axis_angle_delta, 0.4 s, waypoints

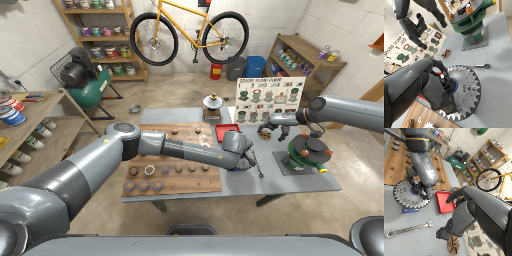R 504 -357 208, 0 -1 -100, 61 80 -1, 50, tips 16 1 124, 28 91 125, 6 44 75, -13 40 66. L 452 -232 119, 0 0 -100, -69 73 0, 27, tips 17 -16 108, 27 -75 110, 6 -44 65, -13 -42 58. Base. Head 0 50. Camera 127 0 707, 64 0 -77, 0 -100 0

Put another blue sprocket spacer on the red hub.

right position: 0.0 0.0 0.0; gripper: 5.0; thumb: 0.0 0.1 0.0; index: 0.0 0.0 0.0; middle: 0.0 0.0 0.0; ring: 0.0 0.0 0.0
left position: 0.0 0.0 0.0; gripper: 5.2; thumb: 0.0 1.6 1.5; index: 0.1 -1.6 1.6; middle: 0.0 0.0 0.9; ring: 0.0 0.2 0.7
base: 0.0 0.0 0.0
head: -0.1 0.0
